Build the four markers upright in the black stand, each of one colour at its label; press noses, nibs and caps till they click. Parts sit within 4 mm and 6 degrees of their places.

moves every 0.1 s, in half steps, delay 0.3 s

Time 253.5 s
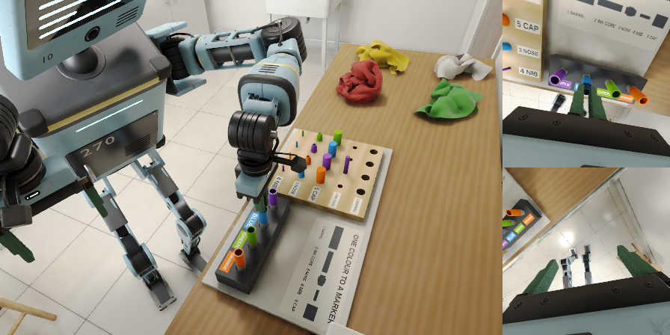C544 R415611325500600500425499434110e342577311 L490651365502600500456501410009e511590440

hold
L500500500500500500511
hold
hold
hold
L500494500
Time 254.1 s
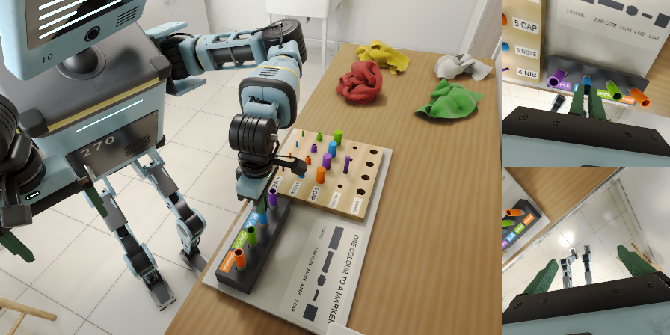C544 R415611325499600500425499434110e342577311 L490652365502600500456501410015e511591440

L501484502
L512478510
L531478524
L552482542
L568488554e519500565
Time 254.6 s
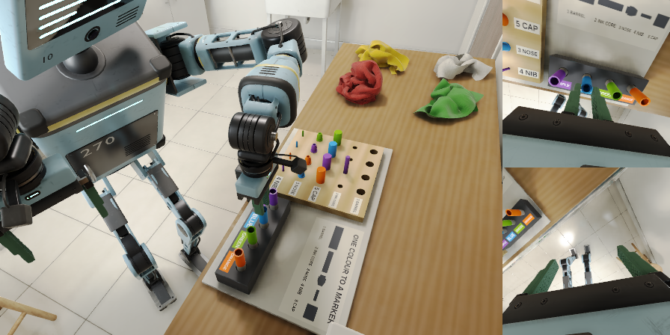C544 R415611325499600500425499434110e342577311 L490651365502600500456501410020e511590440

L578494560501500502504e518504572
L580498564e515504569
L581504563500500500500
L581506561
L579506562
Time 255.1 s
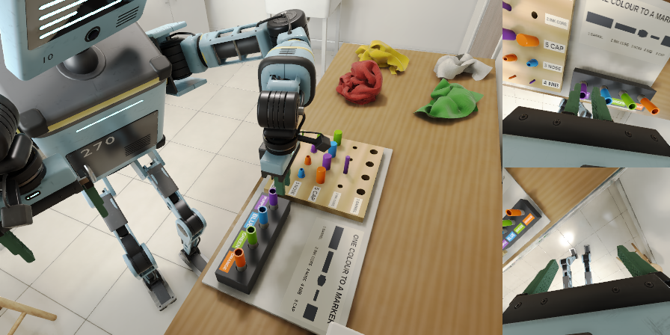C544 R415611325500600500425500434110e342577311 L505647376502600500456500410023e515590454

L579508562500500500500
L579510562e501512549
L578512560e500506538
L577514559e499510537
L570518553e500514530
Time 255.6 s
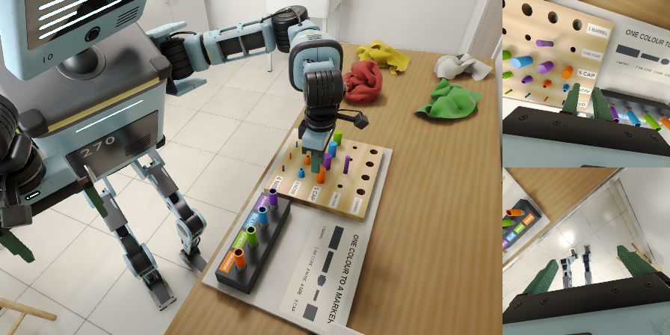C544 R415611325500600500425500434110e342577311 L527648392502600499456500410024e518594471

L555522543e500512521
L534518525
L516514512
L505504504
hold
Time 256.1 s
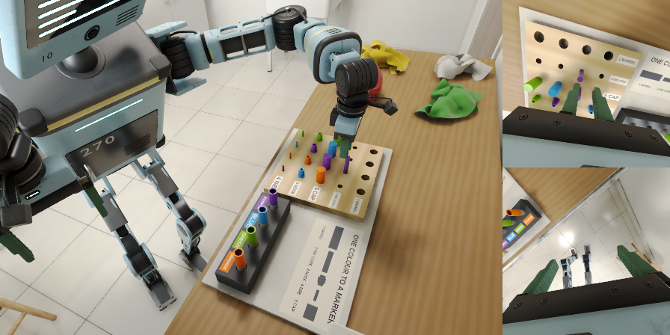C544 R415611325500600500425499434110e342576311 L547652406502600499456500410024e518597480

hold
L499500498
hold
hold
L499500498
hold
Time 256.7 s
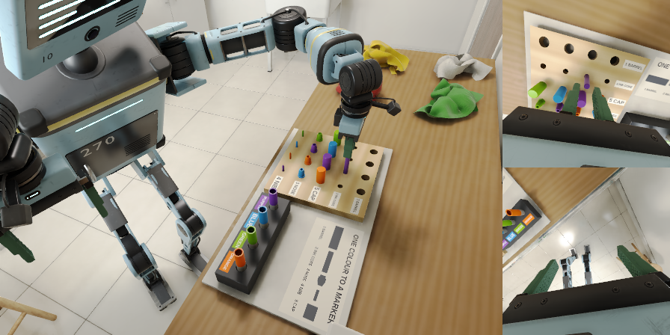C544 R415611325500600500425499434110e342576311 L549654408502600499456500410024e518598481

hold
hold
L500510500
L500520500499500503500
L500524500
L500522500
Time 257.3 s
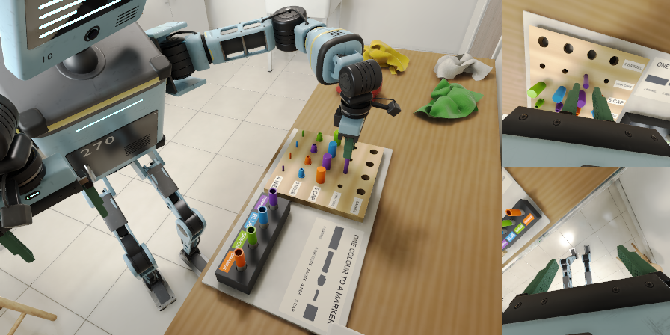C544 R415611325499600500425499434110e342577311 L549654408502600499456500410024e518598481

L500516500
L500510500
hold
hold
L500500500500500500475
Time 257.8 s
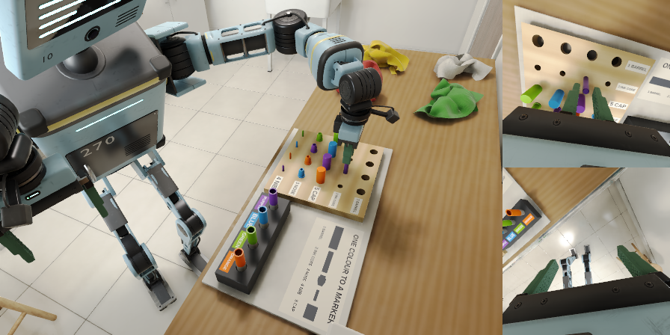C544 R415611325499600500425499434110e342577311 L549659408501600499456499410024e518600480

hold
hold
hold
L500498500
L500488500
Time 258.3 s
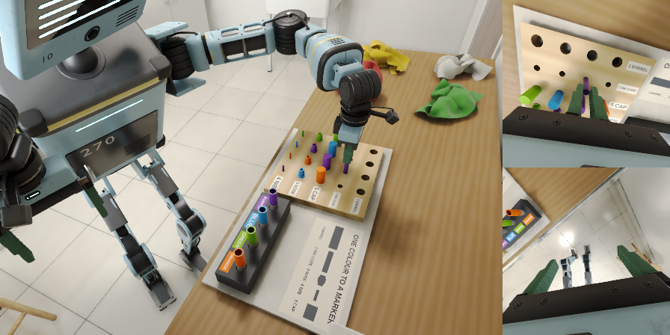C544 R415611325499600500425499434110e342577311 L549660408501600499456499410011e518600480

L500474500
L500454500
L495440496
L478438485e496470493
L457442471
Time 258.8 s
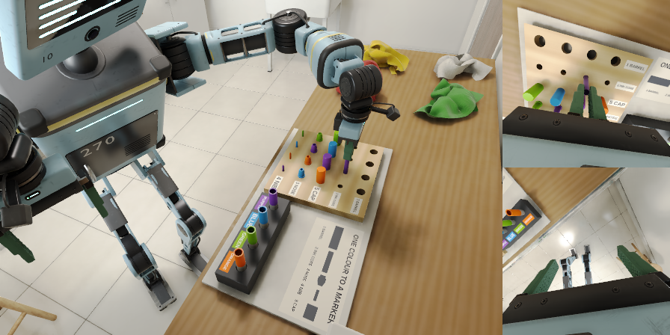C544 R415611325499600500425499434110e342577311 L549654408501600499456499410009e518598480

L438448461
L428456455
L422462451
L418466449e496474463
L418472449e494470460
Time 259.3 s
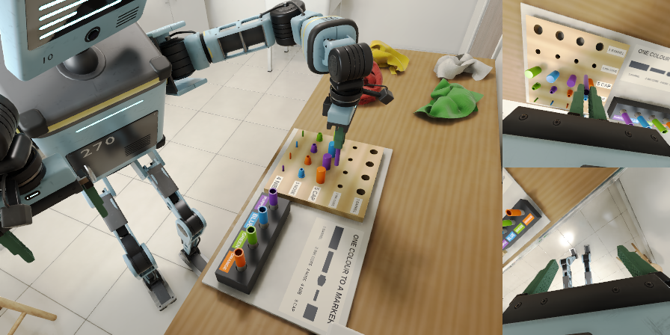C544 R415611325499600500425499434110e342577311 L538640401501600499456500410009e517593478

L419474450500500500500
L417478451
L416482450
L422488451
L429494456e487480450
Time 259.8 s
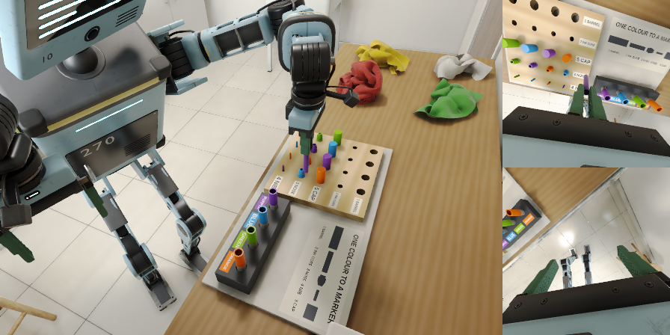C544 R415611325499600500425499434110e342576311 L515632389502600499456500410009e516586468

L452502469e490488464
L473508483
L489508492
hold
L500500500
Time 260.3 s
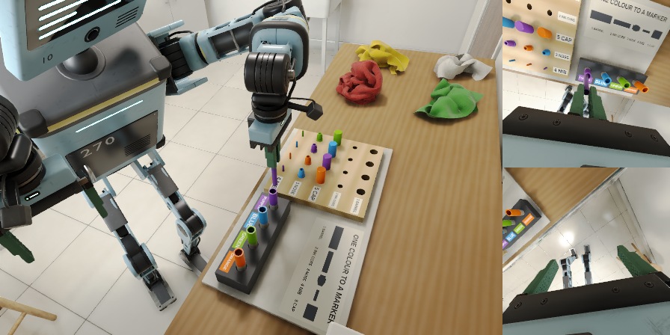C544 R414611325499600500425500434110e342577311 L497631378501600500456500410009e513582455

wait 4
L501500502
hold
hold
hold
L502506499
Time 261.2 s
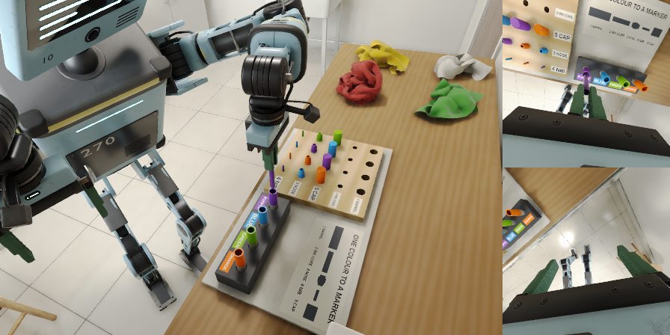C544 R415611325499600500425499434110e342577311 L496631378501600499456500410009e513582455

L502514499
L500518500
L500520500
L500530500
L500540500
L500552500502500499500
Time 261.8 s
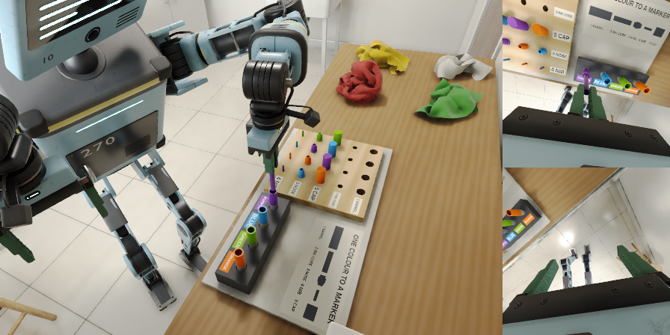C544 R415611325499600500425499434110e342577311 L497634378501600499456500410009e514584455

L500558500e504520495
L500550500e504518500
L500538500e504512503
L500528500
L500518500
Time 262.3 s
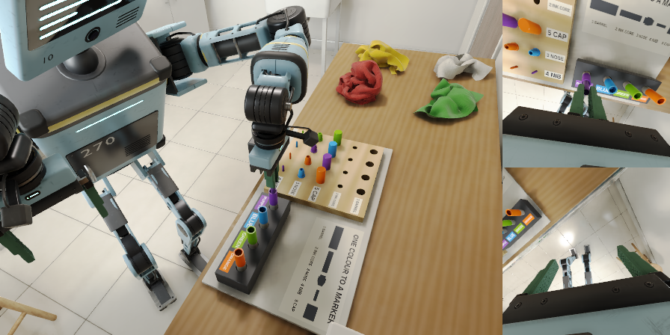C544 R415611325499600500425499434110e342577311 L496647378501600500456501410009e515589454

L500508500
hold
hold
L500500500500500500511
hold
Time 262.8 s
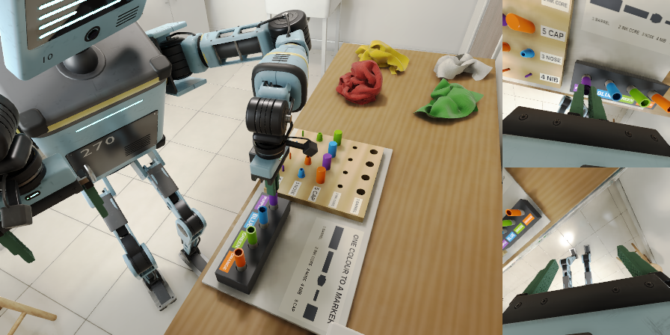C544 R415611325499600500425499434110e342577311 L496652378501600500456500410009e516591454

hold
hold
L500494500
L501484502
L508478514
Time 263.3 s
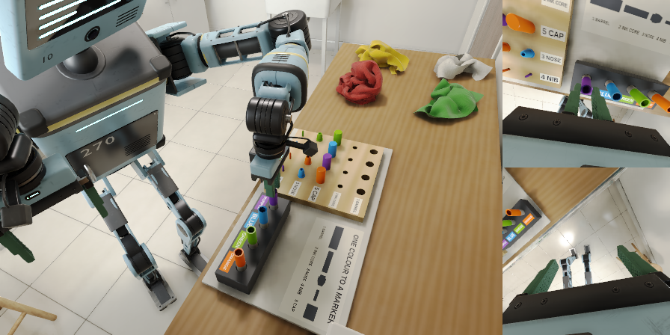C544 R415611325499600500425499434110e342577311 L496652378501600500456500410020e516591454

L522482536
L536494558
L545506576
L551516586500500500510e506518592
L552524588e501520595
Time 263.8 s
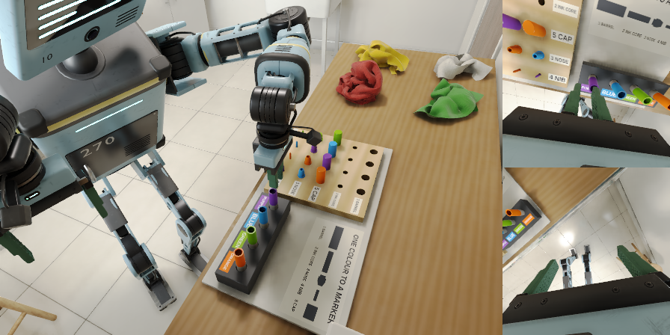C544 R415611325500600500425500434110e342577311 L500648383501600500456500410020e516590458

L553526585e495520589
L552530584e491522584
L550534580500500500500
L544536574
L533534557
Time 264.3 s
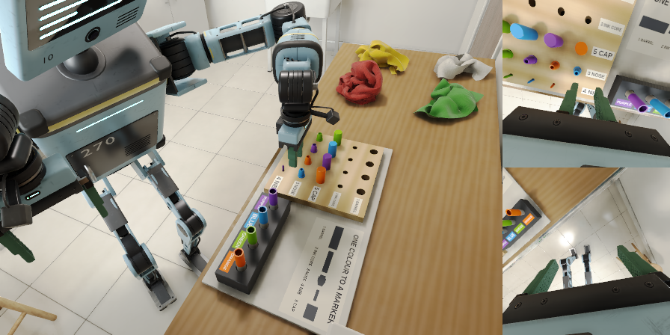C544 R415611325500600500425500434110e342577311 L514653406502600499456500410030e517595482

L521528534
L509520516
L503508505
hold
hold
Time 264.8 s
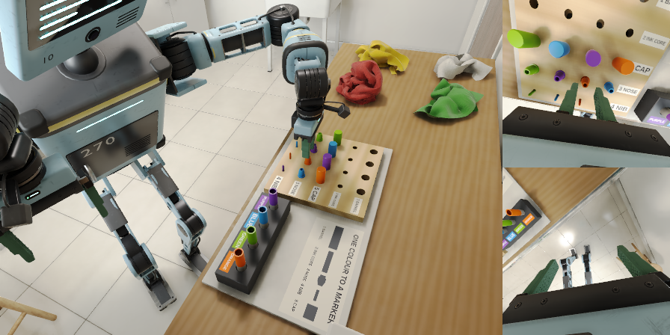C544 R415611325500600500425500434110e342577311 L524662420501600499456500410030e514602498

L500510500
L501522497
L501532497
L500534500
L500528500
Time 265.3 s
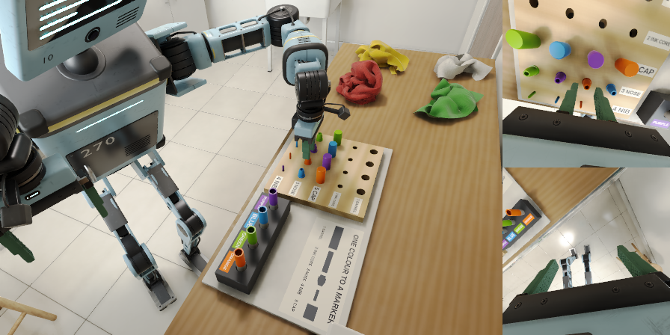C544 R415611325500600500425499434110e342577311 L524664421502600499456500410030e514602499

L500518500
L500508500
hold
hold
L500500500500500500469
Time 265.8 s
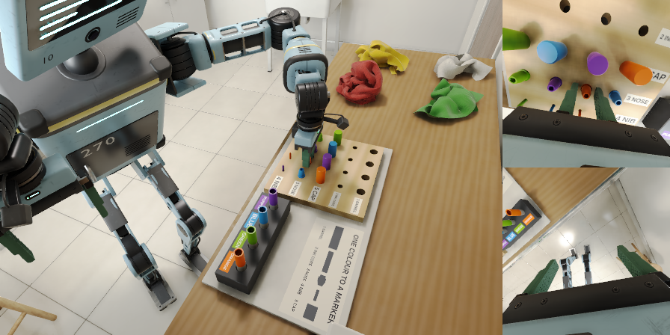C544 R415611325499600500425499434110e342577311 L524671420501600499456500410030e515604498

hold
hold
hold
hold
hold
L500492500
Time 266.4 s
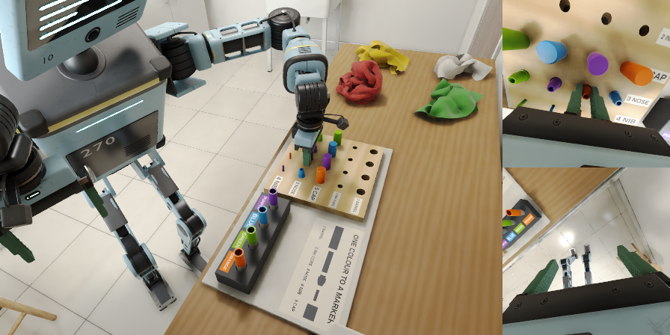C544 R415611325499600500425499434110e342577311 L524671420501600499456500410016e515604498

L500480500
L497460495
L491438484e501476488
L480430463e507468471
L467436438e513464443
L457450421
L454460411
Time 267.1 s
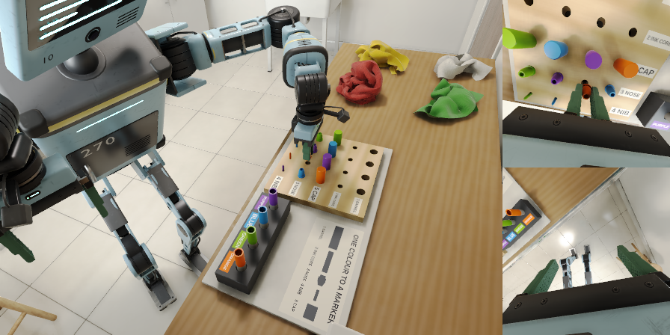C544 R415611325499600500425499434110e342577311 L523663419502600499456500410016e515602497

L453468412
L452474410
L449478409e496474407
L448480408e490476405
L450480407e485482404
